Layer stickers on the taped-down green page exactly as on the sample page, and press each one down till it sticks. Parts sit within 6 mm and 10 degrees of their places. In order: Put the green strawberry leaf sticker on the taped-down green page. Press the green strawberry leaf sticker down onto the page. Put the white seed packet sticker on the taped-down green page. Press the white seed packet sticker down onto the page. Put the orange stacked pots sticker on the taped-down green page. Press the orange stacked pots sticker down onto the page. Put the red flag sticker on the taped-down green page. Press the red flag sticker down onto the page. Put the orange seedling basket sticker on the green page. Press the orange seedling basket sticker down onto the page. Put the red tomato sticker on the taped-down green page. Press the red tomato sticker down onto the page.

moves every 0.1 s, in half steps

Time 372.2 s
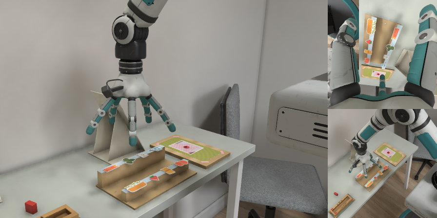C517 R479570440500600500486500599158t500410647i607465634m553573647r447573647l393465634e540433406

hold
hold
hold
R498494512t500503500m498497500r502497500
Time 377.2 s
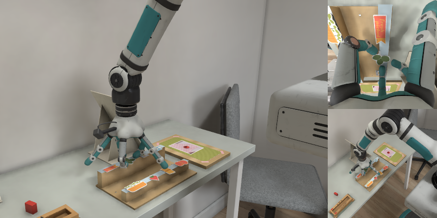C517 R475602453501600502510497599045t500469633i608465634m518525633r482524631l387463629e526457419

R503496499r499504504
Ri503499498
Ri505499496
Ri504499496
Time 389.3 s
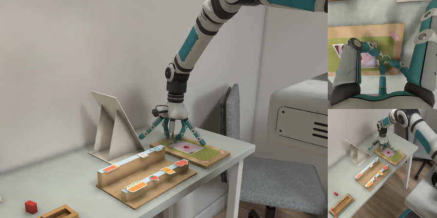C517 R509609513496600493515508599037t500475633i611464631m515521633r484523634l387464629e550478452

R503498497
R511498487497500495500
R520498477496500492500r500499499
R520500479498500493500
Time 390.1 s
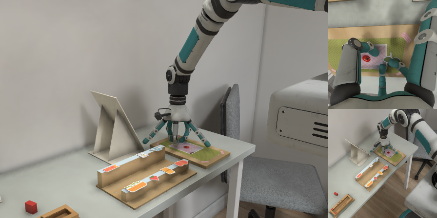C517 R513610509501600490516509598033t500475633i611464631m514519631r485520632l387464629e550477451

R503516497m501501502
R504516495
Rm502503504
R503514492m502504505r501502502
R503512492m502504506r501503503
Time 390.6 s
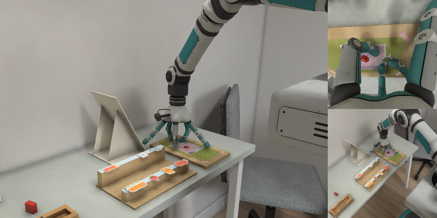C517 R513611510501600491516508598031t500475633i611464631m513518629r485518631l387464629e550478451

R504506493m503505507
R504498493
R504490495m504506506r500503502
R503484497m504505505
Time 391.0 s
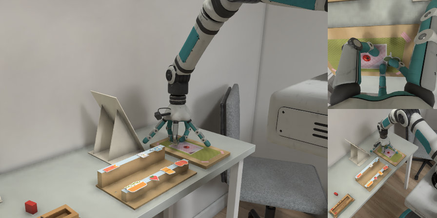C517 R513609509501600490516509598035t500475633i611464631m515521635r486521634l387464629e550476451

R503486499r500500499
Rm500499499r500499499
Rm498497497
R501498498m498497497
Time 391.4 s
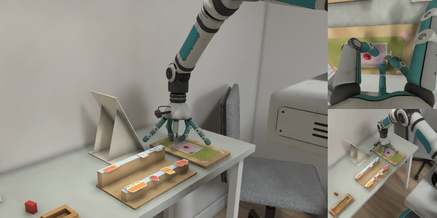C517 R514608509501599490516510598035t500475633i611464631m516521634r486521633l387464629e550475451

hold
Rm499499499
R501498498
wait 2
R511482480t500499500m501501500r499501500
R520464458
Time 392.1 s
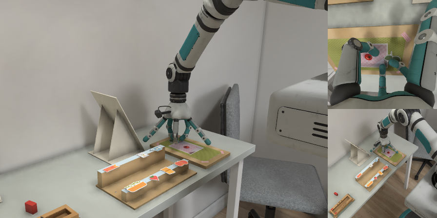C517 R514607507501599490516510598034t500475633i611464631m515520633r486521633l387464629e551473450

R515452435
R500452416500502500500
R473464409503516499500
R450480410505530497500
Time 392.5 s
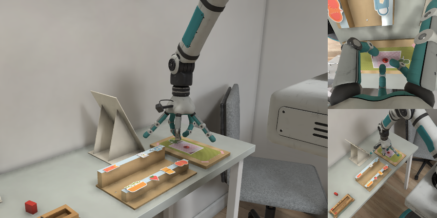C517 R514598491500600491521508597037t500474633i611464631m516521633r485522633l387464629e550457442

R436492412507538498500
R433494415506540500500
R433494417506540500500
R431496421506540500500
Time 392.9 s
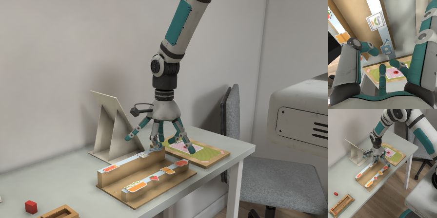C517 R499596472500600497548503587037t500474633i611464631m516521633r485522633l387464629e541451431

R436500439506530500500
R444504460504518501500
R460506487500508500500
R475506505
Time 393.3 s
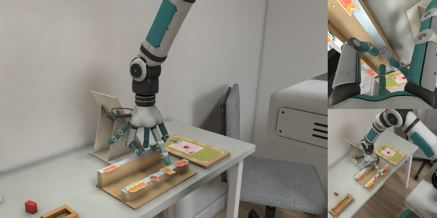C517 R486597463500600500562500579037t500474633i611464631m516521633r485522633l387464629e534453424

R489504507
R499500502499500502500
hold
hold
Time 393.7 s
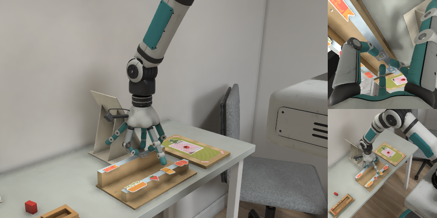C517 R485598463500600500562500579037t500474633i611464631m516521633r485522633l387464629e533454425

R502498501
hold
R501498503
hold
R504498501
hold
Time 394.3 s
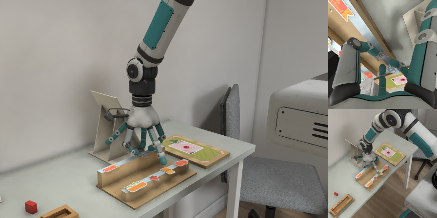C517 R485598464500600500562500579037t500474633i611464631m516521633r485522633l387464629e533454425

hold
hold
R504506499
R506512500
R506512502
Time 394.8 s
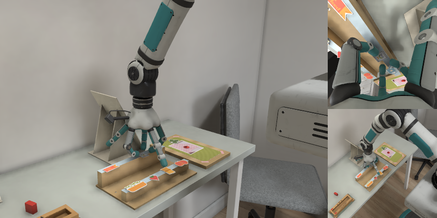C517 R485600464500600500562500579037t500474633i611464631m516521633r485522633l387464629e533455425

R504508501
R504504499
hold
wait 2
Rt500504500m498497500r502496500
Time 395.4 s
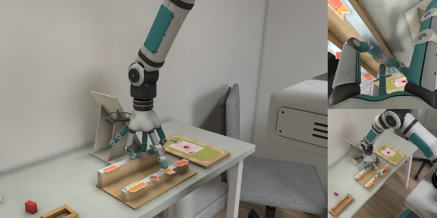C517 R485601464500600500562500579036t500474633i611464631m516521633r485522633l387464629e533456426

Rt500505500m497496500r503495500
Rt500505500m497496500
Rt500505500m497496500r503495500
Rt500499500m497496500r501500499
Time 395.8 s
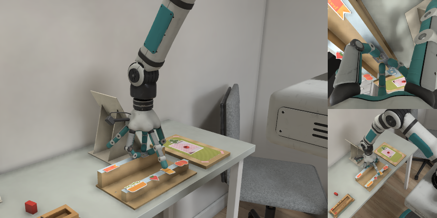C517 R485601464500600500562500579027t500478633i611464631m512517633r487517634l387464629e533456426

Rt500499499m497496500
Rt500502498i501500499m499498498r503498498l501500501
Rt500504498i499500501m499499498l504501503
Ri497501502r502497499l505501504
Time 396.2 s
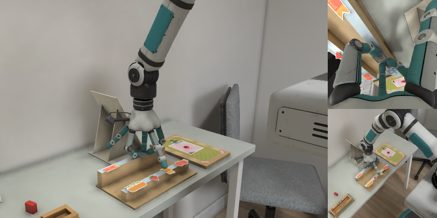C517 R485601464500600500562500579025t500478633i610464631m512516633r489516632l388464630e533456426

Ri497501503l505501504
Rl506502505
Ri495501504l506502504
Ri497501502m498498498r501498499l506502505
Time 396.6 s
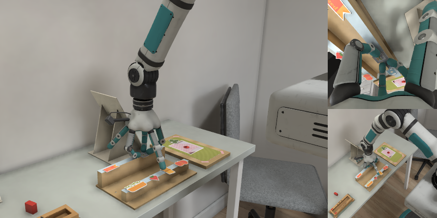C517 R485601464500600500562500579024t500478633i607465635m512516633r489515632l395466636e533456426

Rt500504498i498501502l505502504
Ri497501502l504501503
Rl502501501
hold
Ri498501502l502501501
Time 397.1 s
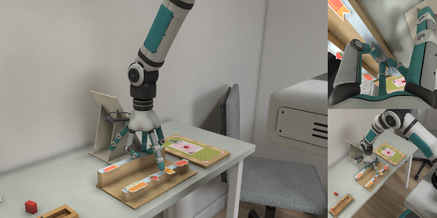C517 R485601464500600500562500579024t500478633i602467638m512516633r489515632l401468640e533456426

Ri497501502
Ri498501501m499497498
Ri501500499
R504498501497500503500i499500500
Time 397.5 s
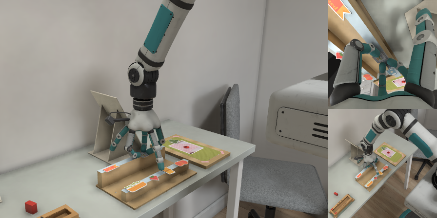C517 R485601464500600499562501579024t500478633i600468639m512516633r489515632l402468640e533456426

R504498501492500506500
R504498501491500508500
R504496501494500506500t500503498m499499499l499499499
R504494501i501500499l498499499
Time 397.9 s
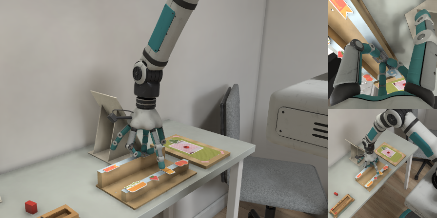C517 R485601464495600494562508578024t500478633i598468640m512516633r490515632l402468640e534456428

R502490501500500500500i502499499l497499498
R501486498506500496500i503499499
R501482498508500494500
R501476498508500494500
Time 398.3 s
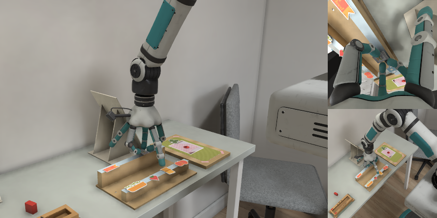C517 R485598464498600498562503579024t500478633i602467638m512516633r490515632l399467639e534454426

R502478501506500496500i504499497r501498498
R502488501503500497500
hold
hold
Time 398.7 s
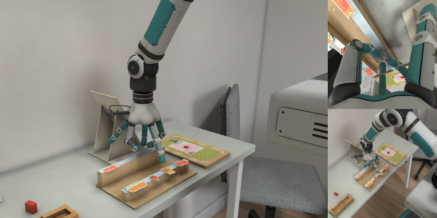C517 R485596464500600500562500579024t500478633i605466636m512516633r490515632l399467639e534452424

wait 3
R503498499
hold
hold
R504498499
hold
R506498500
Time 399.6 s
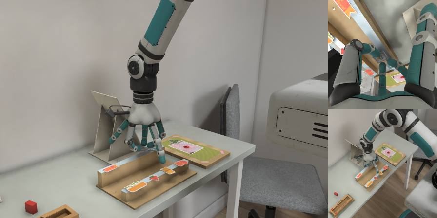C517 R486596464500600500562500579024t500478633i606466636m512516633r490515632l399467639e534452424

R526494504
R551490511500498500500i501500499m499500500r501499499l498499499
R578492517500492500500i502499498r500499499l497499498
R600498522500488500500t500502499l497499498
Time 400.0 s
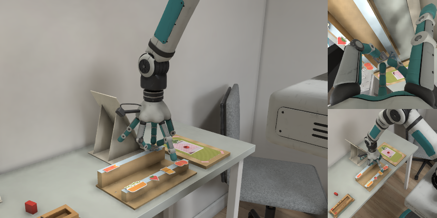C517 R496595466500600500560500580025t500479633i605466636m512517633r490516632l397467638e539448426

R604498528500486500500i504499497l497499498
R602498536500486500500r500499500l497499498
R596500548500486500500i504499496l497499498
R588502559500486500500i503499497l498499498
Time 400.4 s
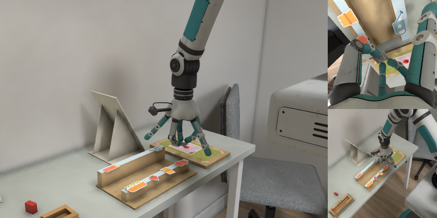C517 R517595474500600500551500586025t500479633i607465634m512517633r489516632l393465635e550444433

R576520557500486500500t500501499
R560540547500486500500m500499499l498500498
R534552526i504498496
R510552508501498498500
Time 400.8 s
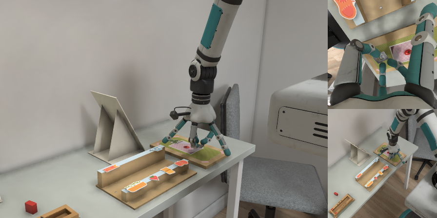C517 R530602484499600499543501590025t500479633i606466635m512517633r489516632l392465633e556451441

R501542498
R501526498
R503512499502500501500
hold
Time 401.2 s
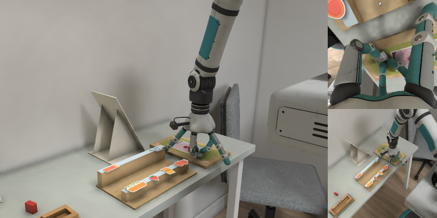C517 R530609484500600500543500591025t500479633i606465635m512517633r489516632l391465632e554456444

R501498498
hold
hold
Ri505499496
R500500500
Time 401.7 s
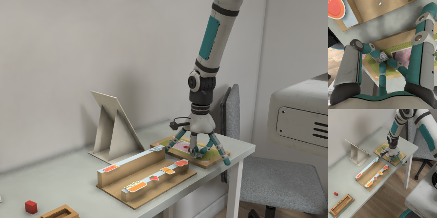C517 R530609484500600500543500590025t500479633i607465635m512517633r489516632l391465632e554456444

R500504500500502500500
R500506500
R500506500
R500504500
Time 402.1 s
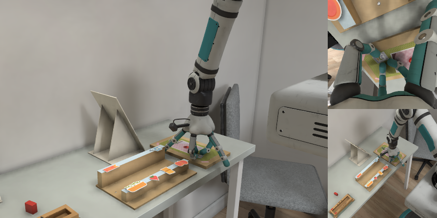C517 R530611484500600500543500590025t500479633i611464631m512517633r489516632l391465632e553457444

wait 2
Rt500501500
Rt500500501m500500501r500499500
Rt500499500m500501500r500501500
Rm501501500r499501500
Rt500498500m501502500r499502500
Rt500497500m502502500r498502500
Rt500495500m503504500r497504500
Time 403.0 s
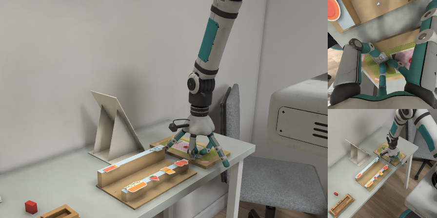C517 R530611484500600500543500590028t500477632i611464631m512518632r488517632l391465632e553457445

Rm503504501
Rt500496501r498503501
Rt500498501m502502501r499501501
R503498499504502499500m502502501
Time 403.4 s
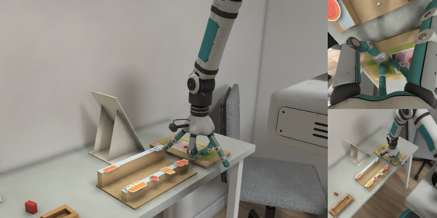C517 R530611484500600500544500590035t500473632i611464631m515521632r486520632l391465632e553457445

R503496499513502494500t500500501
R501494498515500492500t500501500m500500501
R499496497513498494500m499499500r501499500
R501496498
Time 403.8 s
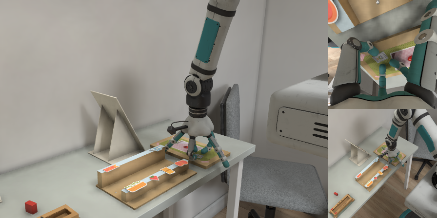C517 R530610484505599510543489590035t500474632i611464631m515521633r486520633l391465632e551456442

R501498498503500499500t500501500
Rr499501500l499500499
Rt500501500i501500499l498499498
hold
R502496501t500501500
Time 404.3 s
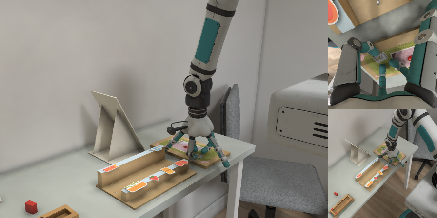C517 R530610484505599510543489589035t500474632i610464632m515521633r486520633l390464631e550455442

R503494499i502499498
R499494496496504505500l499499499
R488494492488512511500i503499497l498499499
R480492489480516515500
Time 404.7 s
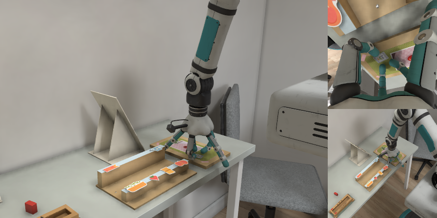C517 R528609484502600506547494588034t500475632i611464631m515521633r486521633l388464630e552455442

R481496487480514515500
R484500491483512513500i503499497
R492506493489508509500
R499512497
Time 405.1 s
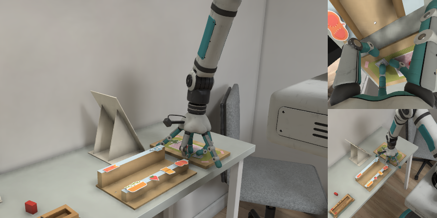C517 R524609481493600494555509583034t500475632i611464631m515521633r486521633l388463629e553457444

R501514498
R501516498
R501516498
Rr500502504
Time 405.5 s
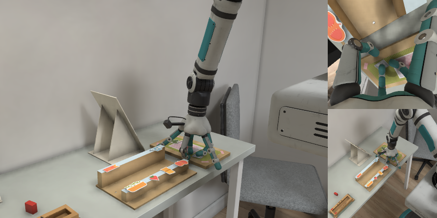C517 R524611482493600495555509583032t500475632i612464630m514520631r485518629l388463629e553458445

Rm501501502r500504505
Rr500504506
R500508494r499505507
R500500494m501502503r499506507
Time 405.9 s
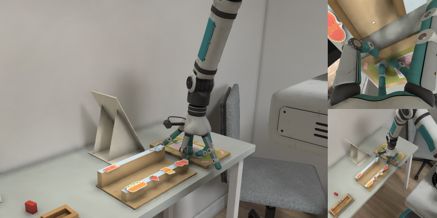C517 R524610481493600495555508583033t500475632i612464630m515520632r486518630l388463629e553458445

R499492496r499506507
R501484498r498505506
R503484499499500502500m500500499r499505504
Rr499501500
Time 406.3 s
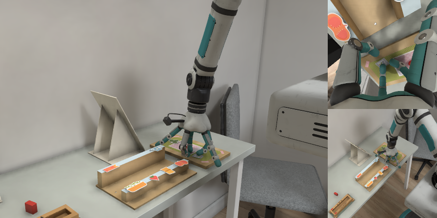C517 R524608481492600494555509583037t500475632i612464630m515521633r485524637l388463629e553456444

Rr500498497
Rr501497496
hold
R501486498500494500500r500499499
R501468496500486500500
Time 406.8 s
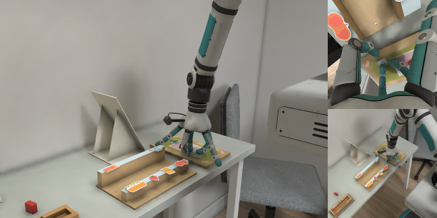C517 R524607481492600494554509584035t500475632i612464630m515521633r485521633l388463629e554455443

R498462493502472501500r500499500
R492470487504456501500
R487480481504446501500
R487488477502442501500
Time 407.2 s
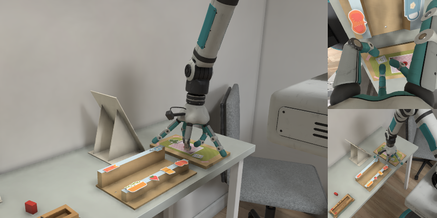C517 R522601478493600494526508596034t500475632i612464630m515521633r485520633l388463629e554450440

R485494474502442501500
R483498473504444501500
R483498473504444501500
R485498474502442501500
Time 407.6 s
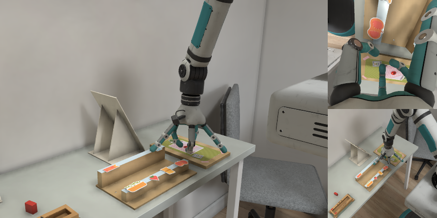C517 R519600473496600494482505598034t500475632i612464630m515521633r485520633l388463629e550448436

R485498474502444501500
R483500473504444501500
R485500474504444501500
R486498472504444501500
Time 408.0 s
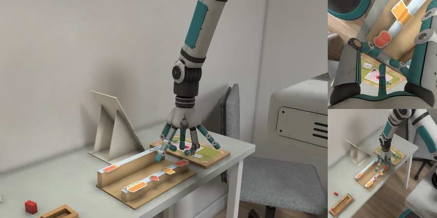C517 R515600467498600495442503582034t500475632i612464630m515521633r485520633l388463629e547448433

R485498474504444501500
R483498473504444501500
R483498473502444501500
R485498474502442501500
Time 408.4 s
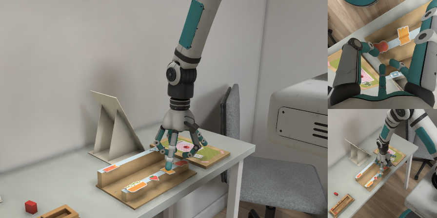C517 R511600461499600497413501549034t500475632i612464630m515521633r485520633l388463629e544447430

R487498475504444501500
R485498474504444501500
R485498474504444501500
R485498474504444501500
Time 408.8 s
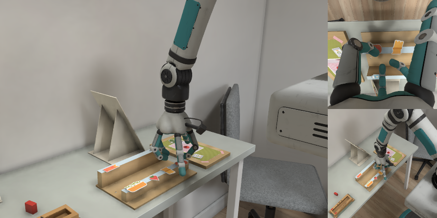C517 R508600456500600499400500508034t500475632i612464630m515521633r485520633l388463629e541446426

R483500469502452501500
R480502466502464501500
R482506471502480501500
R490512480
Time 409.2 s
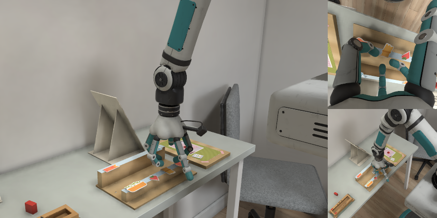C517 R503601449499600501402500480034t500475632i612464630m515521633r485520633l388463629e538446422

R496512488
hold
R502498501500500500500
hold
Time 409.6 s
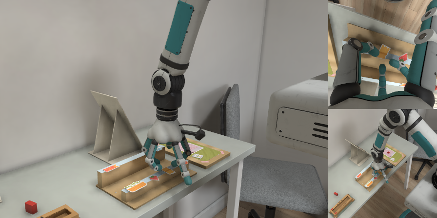C517 R503603448499600501402500479034t500475632i612464630m515521633r485520633l388463629e536447421

hold
R502502501
R502510501
R504514501
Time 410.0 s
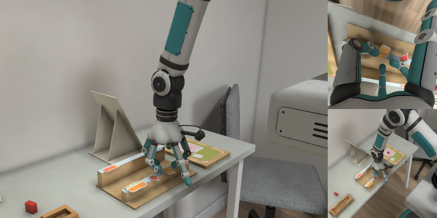C517 R502604448499600501402500479034t500475632i612464630m515521633r485520633l388463629e536448422

R504512501498500499500
R504506501
hold
hold
Rt500502500i501500499m499498500r501498500
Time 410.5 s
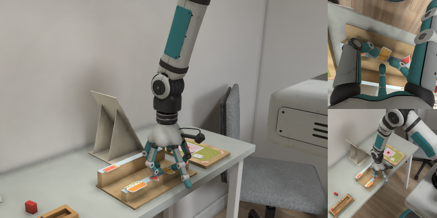C517 R503606448500600500402500479034t500475632i612464630m515521632r485520633l388463629e535449423

Rt500505500m497496500r503496500
Rr503496500
Rt500499500i502499498m497496500r503496500
Rm497496500r503496500
